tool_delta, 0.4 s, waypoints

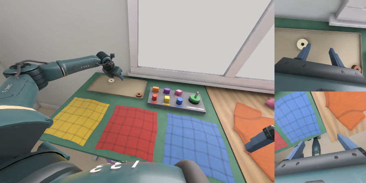R 356 290 84, 0 100 0, 91 0 -41, 110. L -139 409 618, 19 87 46, 92 1 -39, 62. Base. Head 24 41. Camera 1256, 0 66 75, 100 0 0

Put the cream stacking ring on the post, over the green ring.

R500500500 L498430516500500500500 B500500500
